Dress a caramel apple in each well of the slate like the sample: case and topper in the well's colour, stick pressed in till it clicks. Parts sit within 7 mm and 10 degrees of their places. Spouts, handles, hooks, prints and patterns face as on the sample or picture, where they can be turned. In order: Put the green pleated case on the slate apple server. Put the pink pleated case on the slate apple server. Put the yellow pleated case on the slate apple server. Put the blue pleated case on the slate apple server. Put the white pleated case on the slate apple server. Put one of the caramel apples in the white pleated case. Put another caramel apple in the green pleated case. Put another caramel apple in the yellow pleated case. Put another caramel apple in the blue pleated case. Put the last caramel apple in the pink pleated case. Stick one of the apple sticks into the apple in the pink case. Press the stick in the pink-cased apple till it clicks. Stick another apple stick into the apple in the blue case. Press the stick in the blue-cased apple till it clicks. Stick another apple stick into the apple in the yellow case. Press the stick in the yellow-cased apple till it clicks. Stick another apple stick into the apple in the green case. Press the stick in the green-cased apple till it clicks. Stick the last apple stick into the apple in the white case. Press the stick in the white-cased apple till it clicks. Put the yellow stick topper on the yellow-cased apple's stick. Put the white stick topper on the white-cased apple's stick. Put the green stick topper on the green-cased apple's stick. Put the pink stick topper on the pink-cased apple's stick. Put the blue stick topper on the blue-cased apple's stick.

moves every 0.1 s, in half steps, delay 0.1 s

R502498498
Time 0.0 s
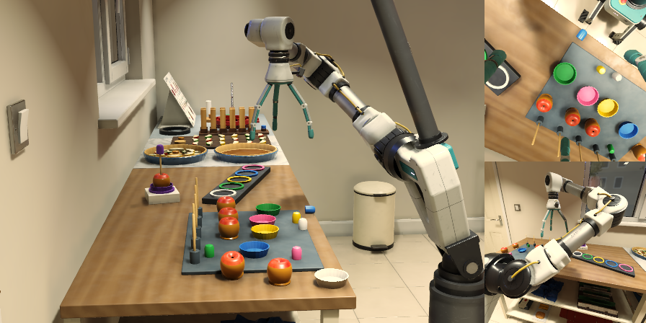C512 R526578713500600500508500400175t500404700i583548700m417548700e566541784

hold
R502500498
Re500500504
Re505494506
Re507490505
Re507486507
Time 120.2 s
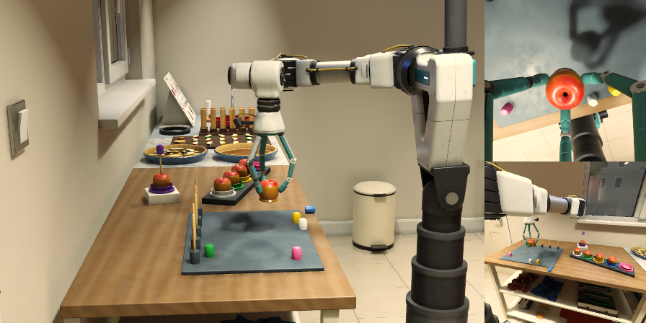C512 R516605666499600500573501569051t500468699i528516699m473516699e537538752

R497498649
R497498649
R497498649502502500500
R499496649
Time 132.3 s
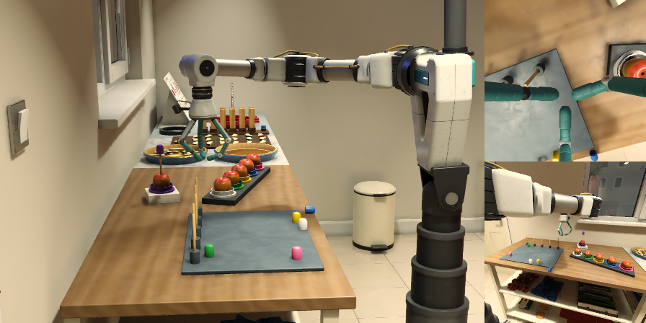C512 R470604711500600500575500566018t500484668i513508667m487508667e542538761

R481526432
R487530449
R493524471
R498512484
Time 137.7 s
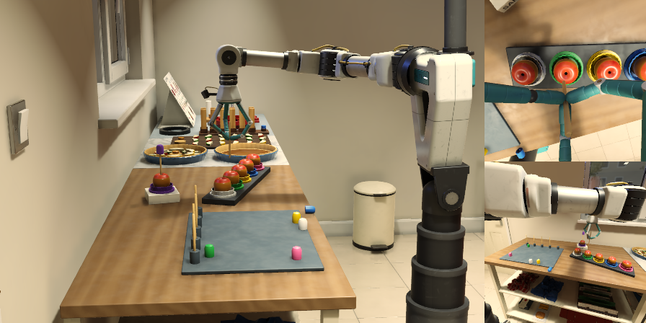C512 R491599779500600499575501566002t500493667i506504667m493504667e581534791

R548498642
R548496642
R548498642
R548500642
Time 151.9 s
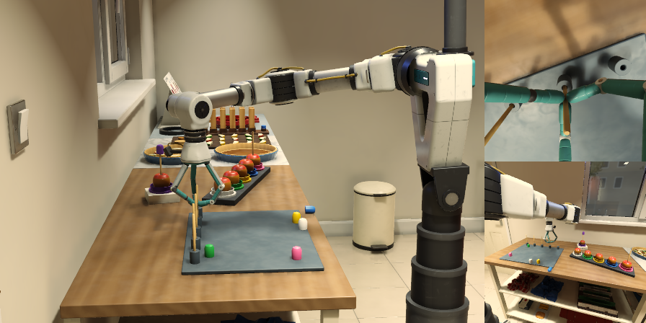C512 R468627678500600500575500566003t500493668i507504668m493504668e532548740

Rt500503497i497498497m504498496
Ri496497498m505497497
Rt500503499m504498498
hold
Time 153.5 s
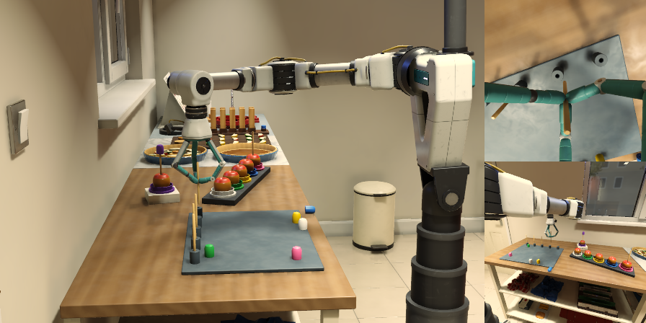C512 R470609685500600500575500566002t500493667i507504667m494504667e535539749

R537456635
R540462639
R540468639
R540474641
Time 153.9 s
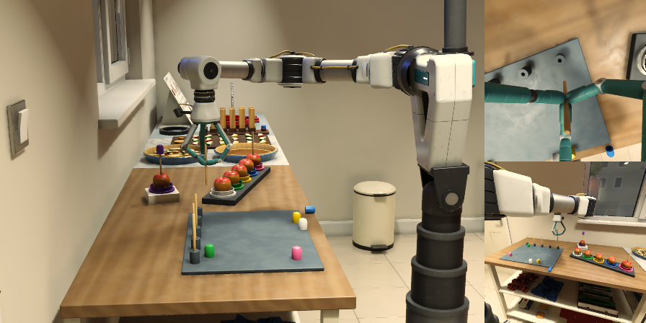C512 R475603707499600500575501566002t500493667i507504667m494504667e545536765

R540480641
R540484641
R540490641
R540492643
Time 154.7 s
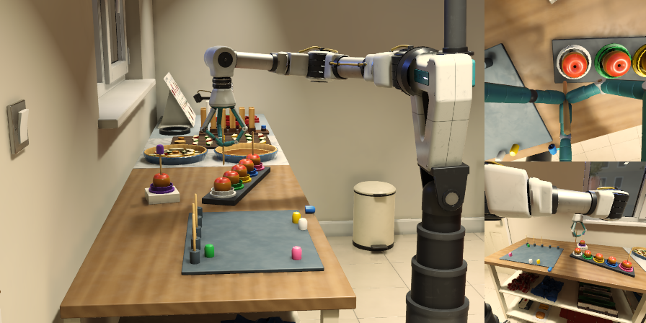C512 R486599751500600500575500566002t500493667i507504667m494504667e570535786

R540498643m503497499
R540496643
R542496643
R542498643
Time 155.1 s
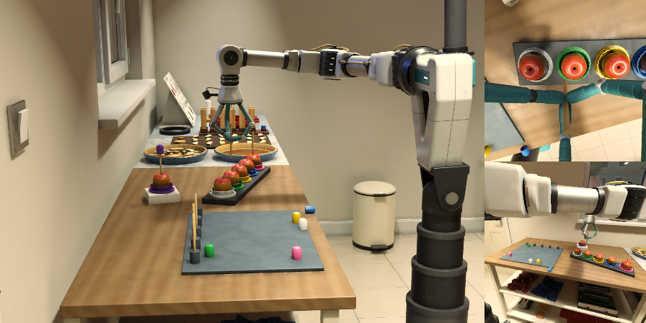C512 R492600774500600500575500566002t500493667i507504667m493504668e581534791

R542500643
R540506643
R540514641
R537522635
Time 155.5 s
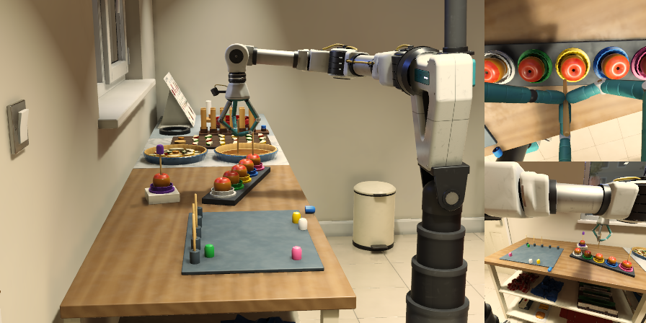C512 R498600797500600500575500566002t500493667i507504667m493504668e588534794

R536526623
R527530594
R520532562
R511524531
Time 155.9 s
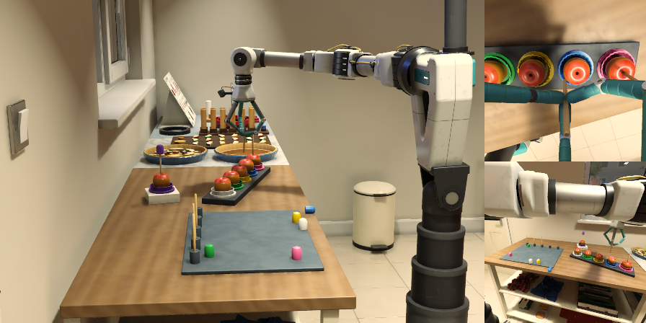C512 R503605815500600499575500566002t500493667i507504667m493504668e590535795

hold
hold
hold
Rm504498498
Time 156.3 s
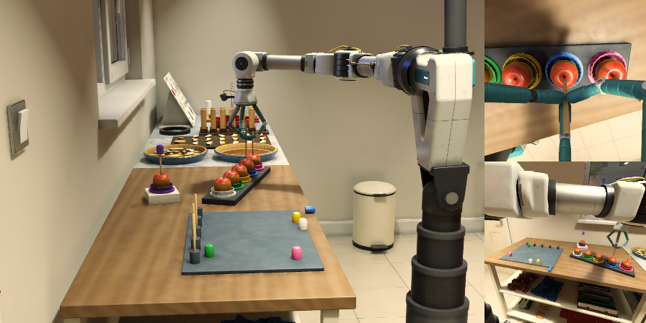C512 R503608818500600500575500566002t500493667i507504667m493503668e591535795

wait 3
R502496496
hold
hold
R501506494500500496500
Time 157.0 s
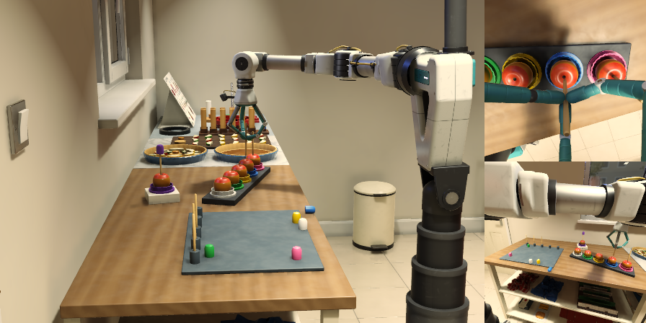C512 R503608818500600500575500566002t500493667i507504667m493504668e591535795

R499516492499500492500
R499526492
R501530494
R504532496
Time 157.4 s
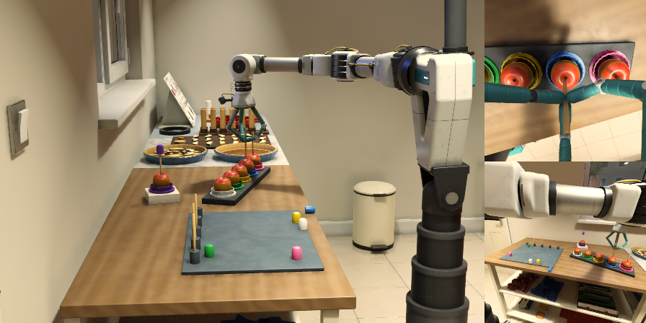C512 R503611818503600500575498566002t500493667i507504667m493504668e588536794

R504534498
R502536498
R502534498t500502499i497499498m503499498
R504524498t500501500i499499500m501500500
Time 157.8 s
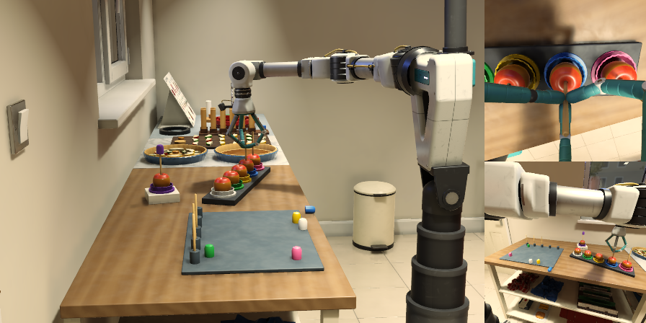C512 R503617817504600500575497566002t500493667i507504667m493504668e587538794

Rt500499500i501500500m499500500
Rt500499500i501501500m499500500
Rt500498500i502501500m498501500
Rt500497500i502501500m498501500
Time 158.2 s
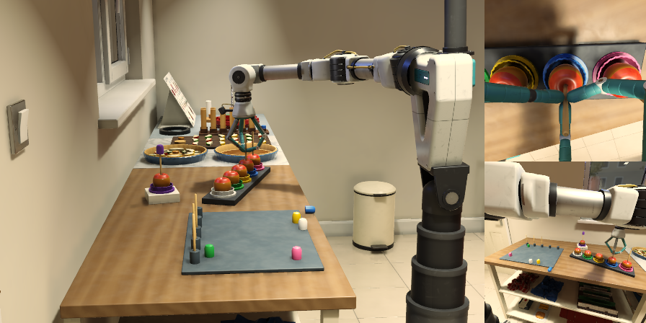C512 R503619818503600500575498566006t500491668i508505668m492505668e588538794

Rt500495500i504502500m496502500
hold
hold
hold
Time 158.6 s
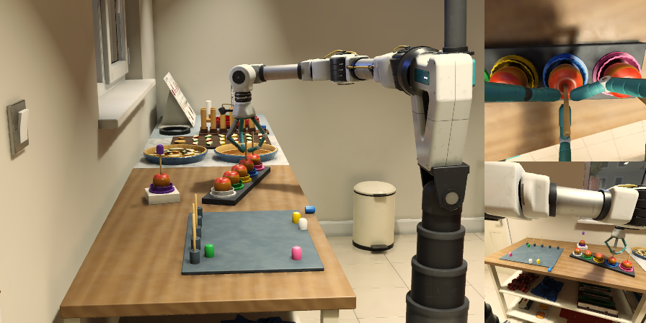C512 R503619818503600500575498566015t500486668i512507668m488507668e588538794

R502494496
R502480496
R502462496
R502434498
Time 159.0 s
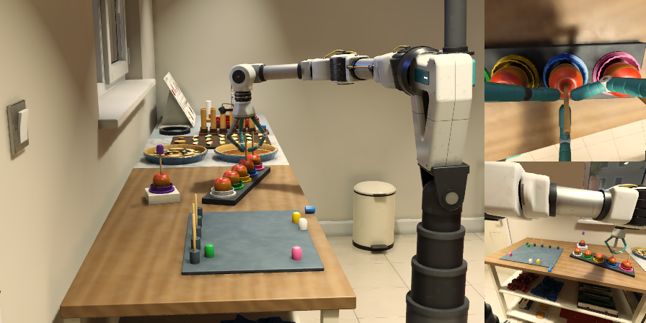C512 R503617817504600500575498566015t500486668i512507668m488507668e588538794

R502416498500500502500
R504416498500500504500
R504430498501500506500
R504454498501500506500
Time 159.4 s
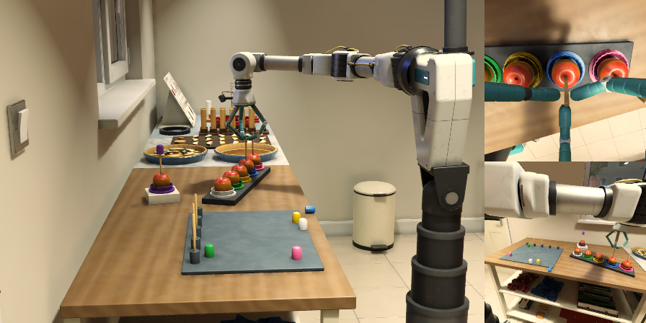C512 R503606817502600500575499566015t500486668i512507668m488507668e589535795

hold
hold
hold
hold
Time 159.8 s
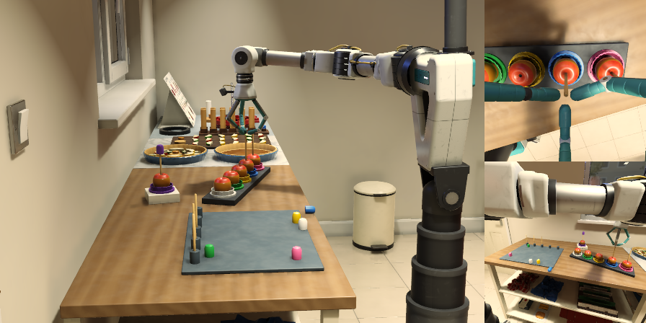C512 R503603817500600500575500566015t500486668i512507668m488507668e590535795

Rt500503500i497499500m503499500
R504496498t500505500i496497500m505497500
Rt500505500i496497500
Rt500505500i496497500m505497500
Rt500505500i495498500m505497500
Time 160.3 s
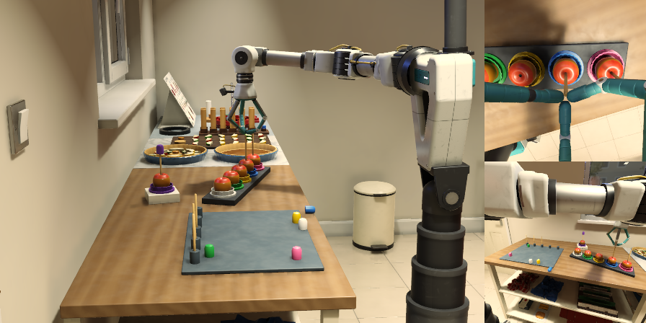C512 R503603818500600500575500566003t500493668i507504668m493503668e590535795

Rt500505500i495498500
R502498498t500502499i498499499m503499498
R502506498t500504497i496498497m505497496
R504514500i496497497
R504522500m505497497
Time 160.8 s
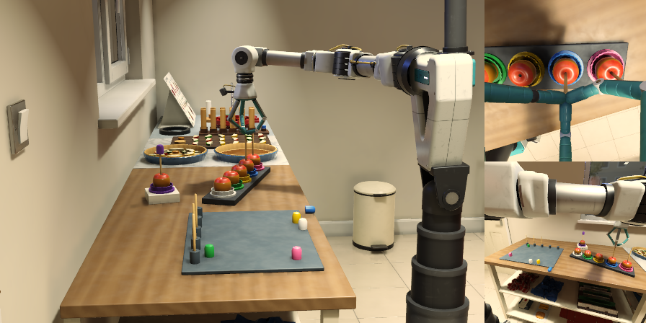C512 R503603818500600500575500566000t500495668i505503668m495503668e590535795

R504526500
R504528498
R502534498t500513492i486492491m515491491
R502534500t500515491i483490490m518489489
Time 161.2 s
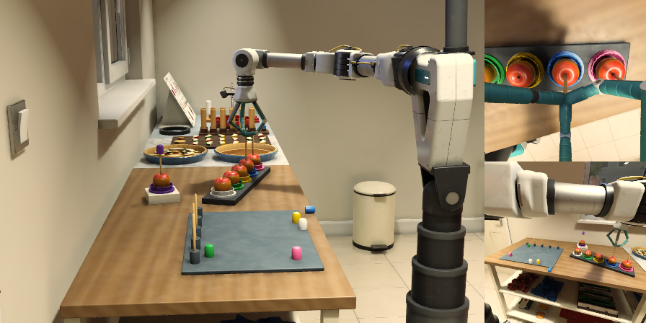C512 R503605817499600500575501566000t500495666i505503666m496503666e591535795

Rt500515491i482489490
Rt500512494i484491492m516490492
Rt500509496i487493495m513492495
Rt500506499i491495498m509494498
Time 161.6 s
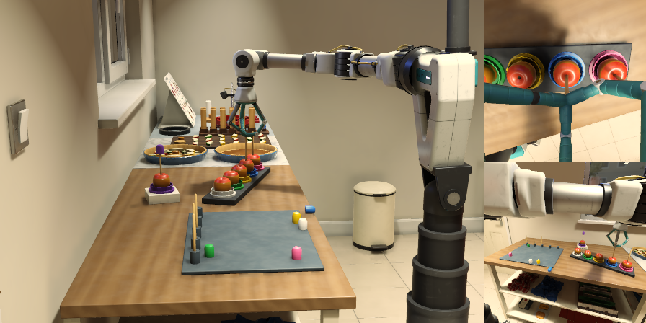C512 R503606817499600500575501566000t500497664i505503664m496503664e590536795

Rt500503501i495497500m506496500
R504526502
R504520502e498496500
R504510502i494496500
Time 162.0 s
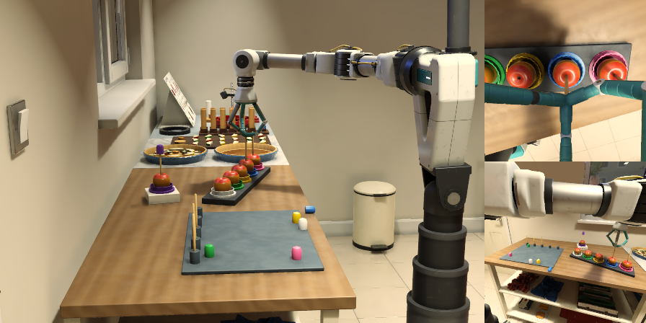C512 R503606817499600500575501566000t500497664i505503664m496503665e590536795

R504500502t500500501i498498501m502497501
R504488502t500493502i504502502m496501502
R504474498t500489502i508504502m491504502
R501458486i508505502m491505502
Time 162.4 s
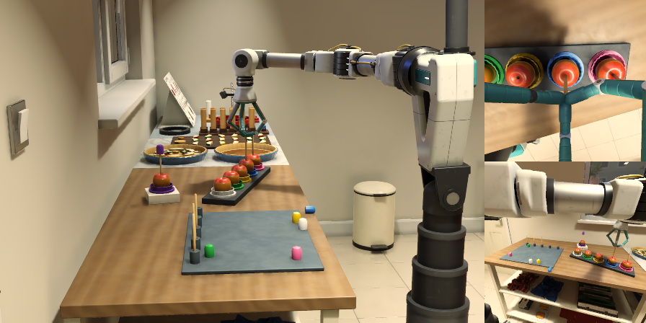C512 R503605818500600500575500566007t500489667i509505667m492504666e590534795

R493450450m493504501
R485454409m498502500
R478464376
R472474358m501500500
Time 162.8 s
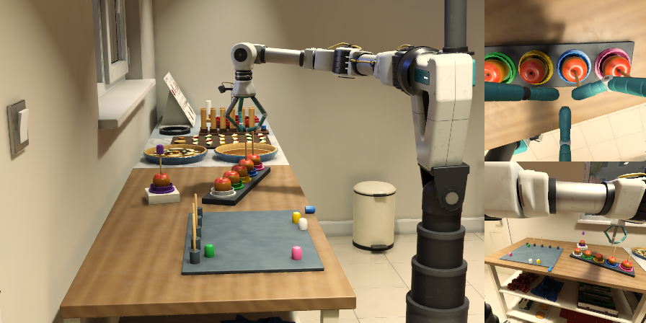C512 R501599808500600500575500566019t500485668i514508667m486508667e590533795

R471484352
R471492350
R471496348
R471496348
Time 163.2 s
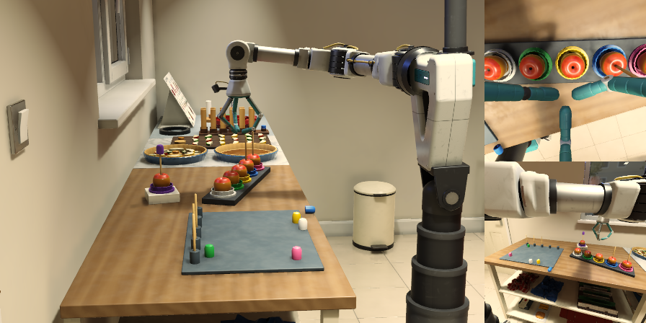C512 R496597785500600500575500566018t500485668i514508667m487508667e585534793

R471496346e441498476
R471498348e439500472
R469498348
R471498348
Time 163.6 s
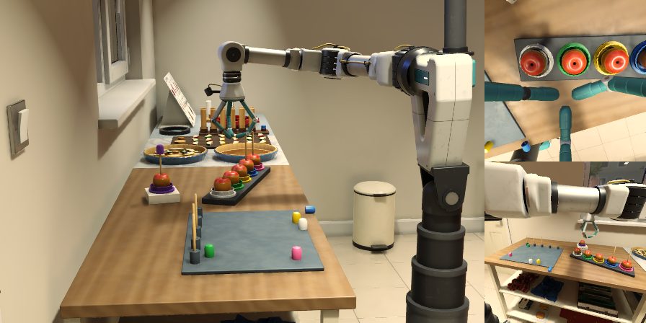C512 R491597762500600500575500566018t500485668i514508667m487508667e575534789

R471498348
R471498348
R469496348
R469496348
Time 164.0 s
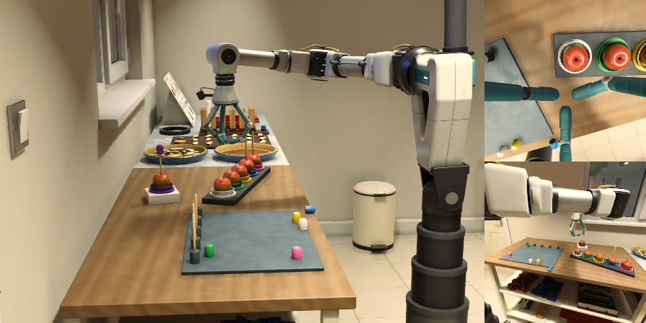C512 R486597738500600500575500566018t500485668i514508667m487508667e563534781

R469496348e419498434
R471498348
R471498348
R471498348
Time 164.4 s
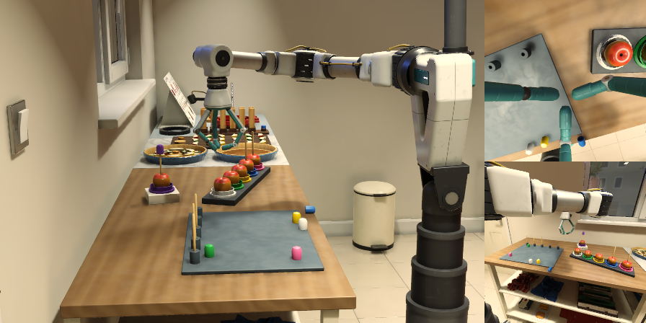C512 R481597715500600500575500566018t500485668i514508667m487508667e550534770

R471500348
R471502350
R471506350
R471512350
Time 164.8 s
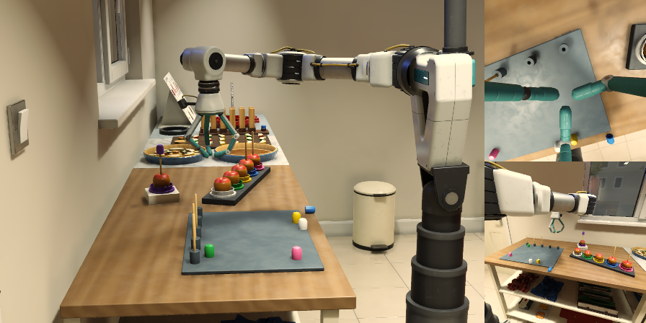C512 R476597692500600500575500566018t500485668i514508667m487508667e538534754

R471520350
R471528352
R472536360
R475542372
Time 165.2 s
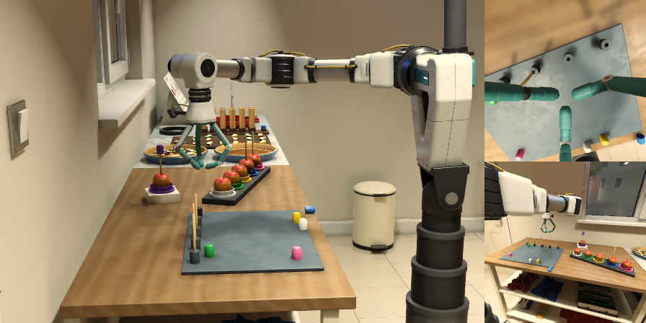C512 R471602669501600500575499566018t500485668i514508667m487508667e529536736

R482544403
R490544437
R497530468
hold
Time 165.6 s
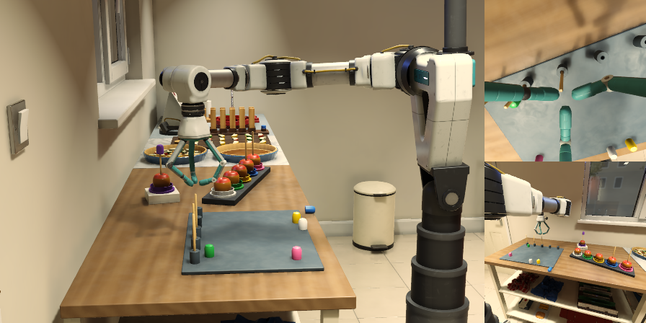C512 R469608656501600500575500566018t500485668i514508667m487508667e526539725

R502506496
hold
hold
hold
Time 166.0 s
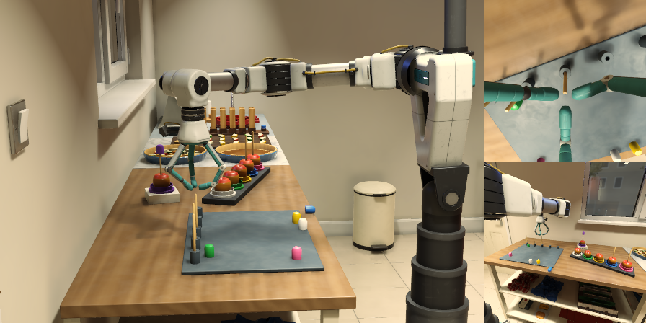C512 R468609656500600500575500566018t500485668i514508667m487508667e526540725

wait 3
R502498500
hold
hold
R504512498
R506528497
R506550497
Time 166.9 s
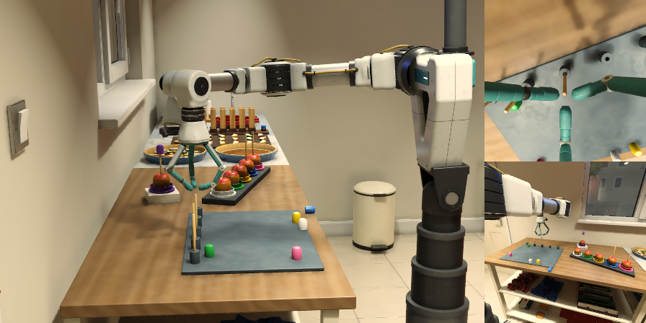C512 R469611656500600500575500566018t500485668i514508667m487508667e526541725

R504564498t500502500i498499500m502498500
R504570500t500503499i497499499m502498499
R502566498t500502500i498499500m501499500
R502554498
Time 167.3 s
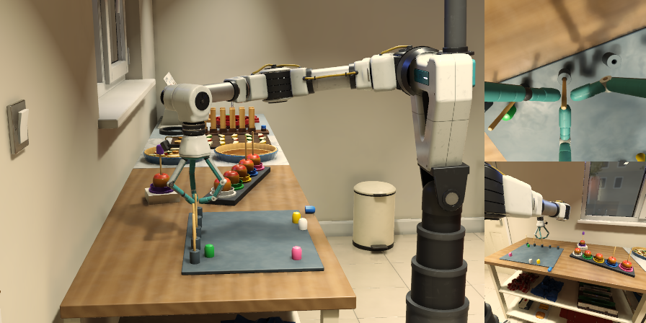C512 R469621656500600500575500566013t500487667i511507667m489506667e526546725

R502542498
R502526498
hold
hold
